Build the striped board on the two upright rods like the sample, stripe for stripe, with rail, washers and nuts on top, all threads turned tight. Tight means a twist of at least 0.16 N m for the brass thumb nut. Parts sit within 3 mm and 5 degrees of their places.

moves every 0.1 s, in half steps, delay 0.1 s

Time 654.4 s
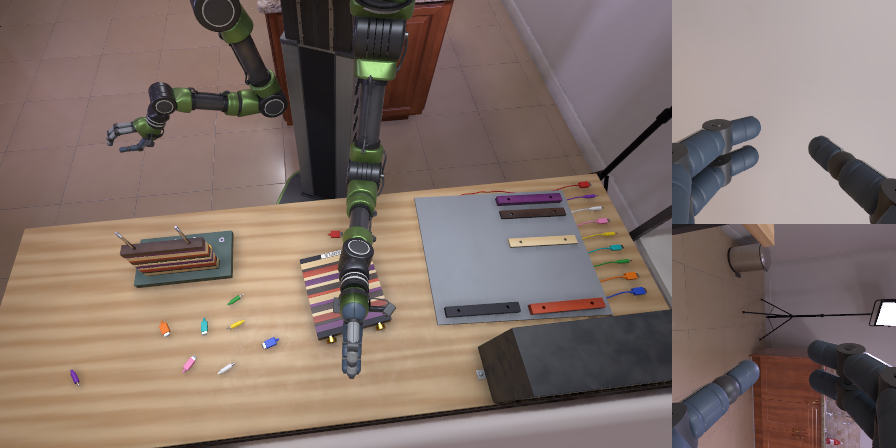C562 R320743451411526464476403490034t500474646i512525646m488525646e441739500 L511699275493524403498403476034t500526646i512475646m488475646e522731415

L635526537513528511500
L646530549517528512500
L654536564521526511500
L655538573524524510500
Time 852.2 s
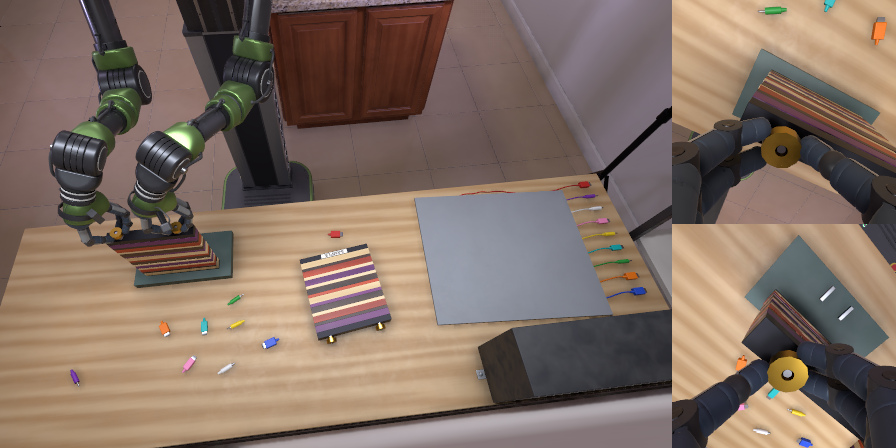C562 R368702349501600500571499571018t500483645i512518646m488519646e364674441 L403702353501600501405501469019t500518644i512483646m488482646e446664438

R501498503501626503500t500516493 L503498505499626502500t500480490i500515494m500516494
R501498503501588503500m500487496 L503498505501590503500t500479490i500516494m500517494
R501498503499546502500
L503496505502516501500
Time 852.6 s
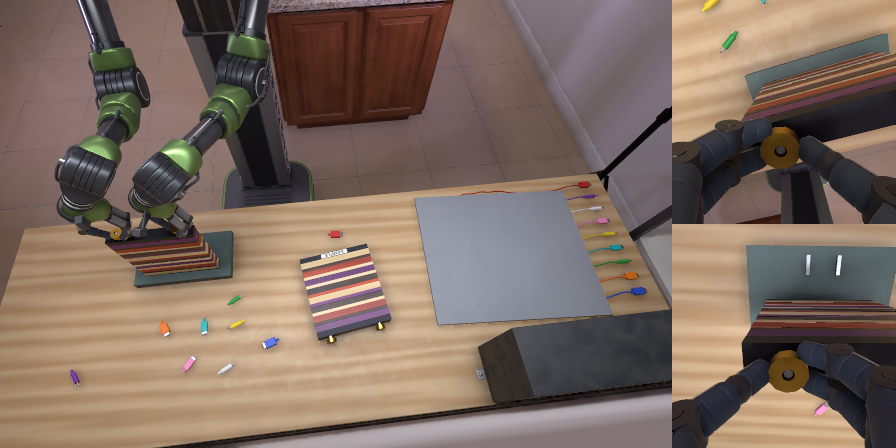C562 R368702349501600500599499517018t500483644i512518646m488518646e367669434 L403702353500600500405500531017t500517644i512483646m488482645e444658431

R503498503500504500500
hold
hold
hold
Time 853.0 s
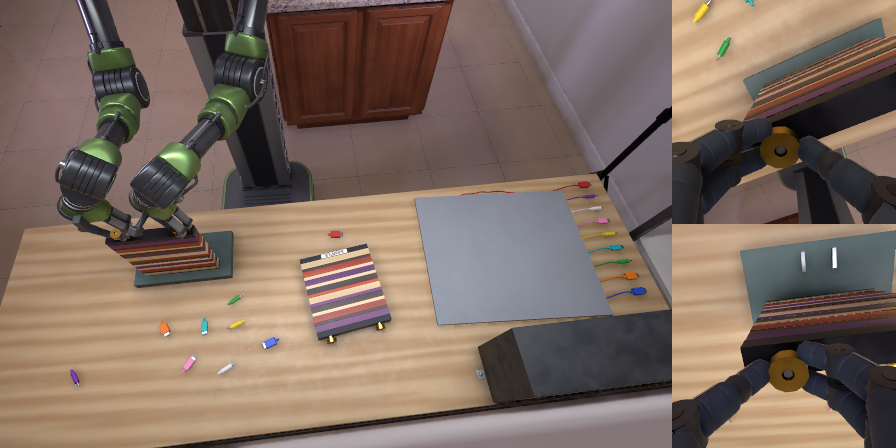C562 R368702349500600500600500509018t500483644i512518646m488518646e367668433 L403702354500600500407500538017t500517644i512483646m488482646e444657430

R502496501500496500500t500508497i500493498m500493498 L503496503500496500500t500489496i500508497m500509497
R504496501500492500500t500501500i500499500m500499500 L505496504500492500500t500499500i500501500m500501500
R503496503500482500500t500499500i500501500m500501500 L503496503500482500500t500501500i500499500m500499500
R503496503500466500500t500498500i500503500m500503500 L503496505500466500500t500501500i500498500m500498500
R501498503500430500500t500498500 L503498503500432500500t500500499
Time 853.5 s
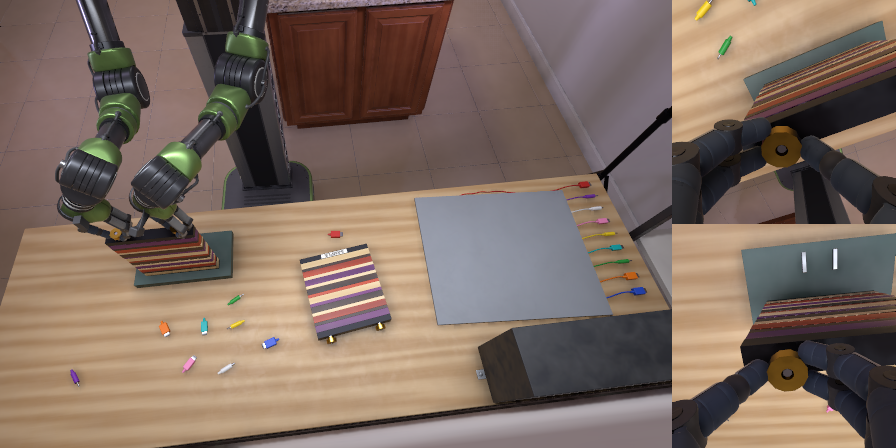C562 R368702349500600500599500513021t500481645i512519646m488519646e367669433 L403702353500600500406500534021t500520645i512482646m488481646e444657430

R501498503500398500500 L503498503500398500500
R501498503500376500500m500501500 L501498503500374500500
R501498503498366499500t500500499m500499500 L501498503498366499500
R502498501498364499500t500499500m500499500 L501498503498364499500
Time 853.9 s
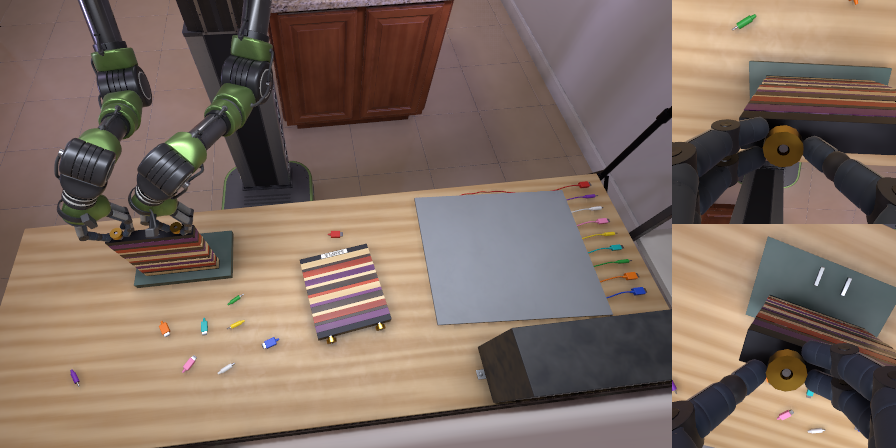C562 R369702349501600501573499568025t500479645i512521646m488522646e364675442 L404702353500600501404501473024t500521644i512481646m488480646e446666440

R502498501496372499500 L502498501497372501500t500498499
R502498501496410501500 L500498500497410501500
R500498500t500499500m500501500
Ri500501500 L501498503500484500500t500498500
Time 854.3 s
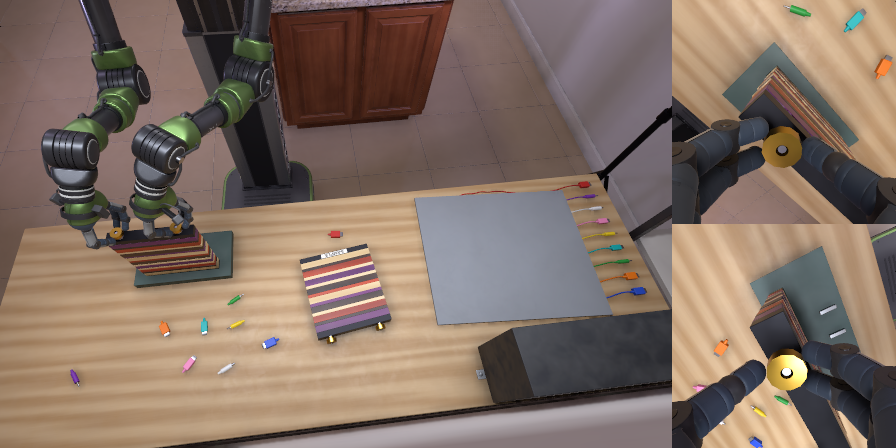C562 R369702349500600500515500599026t500478645i512521646m488521646e360677446 L404701353500600500441500419023t500520644i512481646m488480646e444670445

R502498501500496500500
hold
L501498503
hold
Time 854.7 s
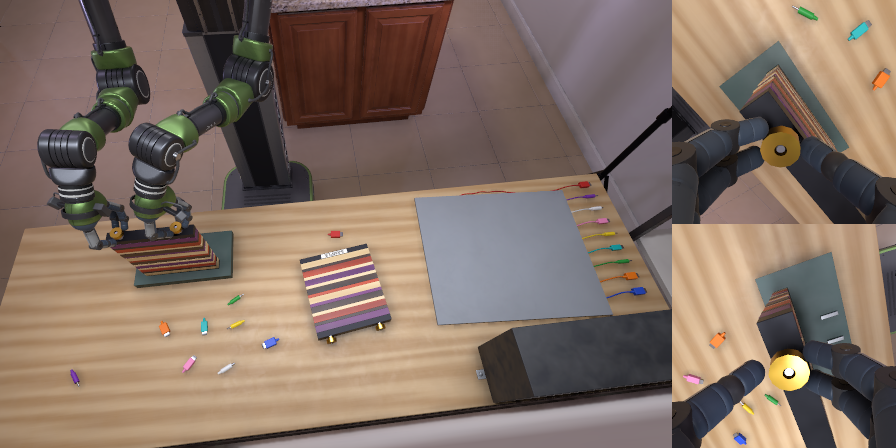C562 R369702349500600500511500599027t500478645i512522646m488522646e360677446 L404701353500600500445500417023t500520644i512481646m488479646e444670445

hold
hold
R503496505 Lm500501500
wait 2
Rt500499500 Lm500502499
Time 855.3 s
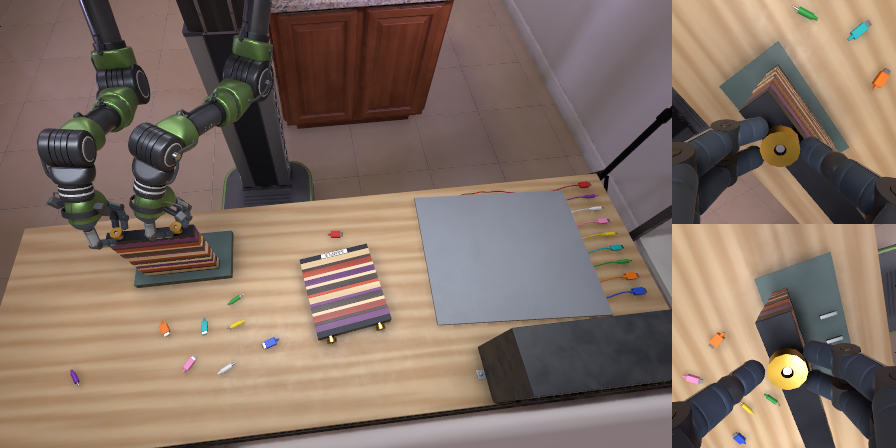C562 R369701349500600500511500599027t500478645i512522646m488522646e360678447 L404701353500600500444500417023t500520644i512481646m488479646e444670445

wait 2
R501498503500504500500t500504500i500495500m500496500 L501498503500504500500t500503502i500503501m500499501
R501498503500510500500 L501498503500510500500
R501498503500522500500m500496500 L501498503500522500500t500498500i500501500m500502500
R501498503500540500500t500499500i500499500m500501500 L501500503500538500500t500488495i500508496m500510497
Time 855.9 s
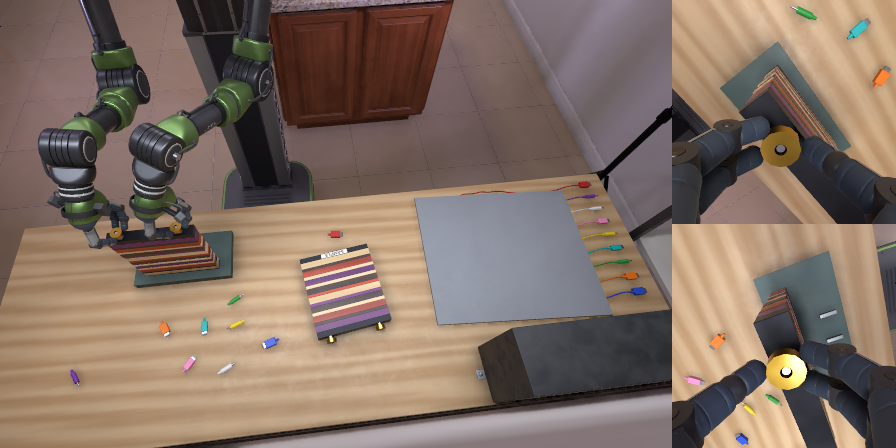C562 R369701349500600500515500599023t500480645i512519647m488519646e360677446 L404701353500600500441500419025t500522646i512482647m488479647e444670445

R501500503500570500500t500509497i500493498m500493498 L501500503500570500500t500478490i500515493m500517494
R501500503500602500500t500519492i500485494m500486495 L501500504500602500500t500479490i500517493m500517493
R501500503500622500500t500524489i500481492m500481493 L501498504499622502500t500484494i500512496m500512496
R501498503499630502500t500521490i500483493m500483493 L503496503499630502500t500481492i500515494m500515494
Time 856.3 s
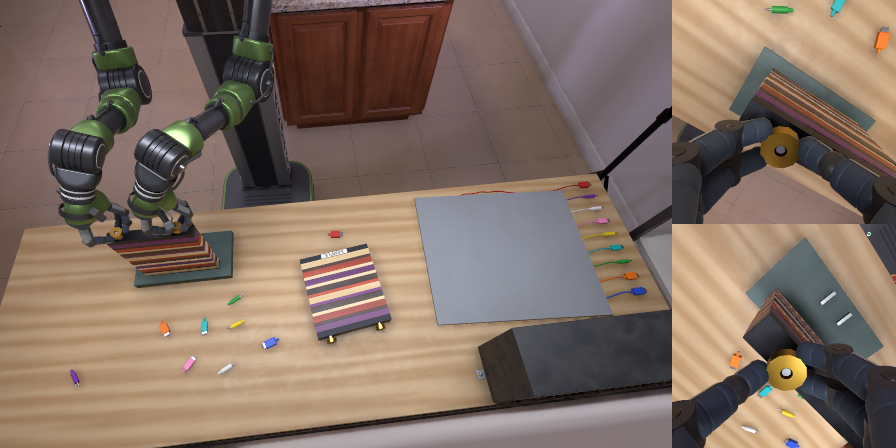C562 R369702349501600500556499583018t500482644i512517646m488517646e362676444 L403702353501600501412501452018t500517643i512483645m488482645e445668442

R501498503501632503500i500483493 L503496503501632503500t500479491i500517494m500517494
R501496503501626503500t500520492 L503496503501626503500t500477490i500518493m500518493
R501496503501590503500m500484494 L503496505501590503500
L503496505501548503500t500477489
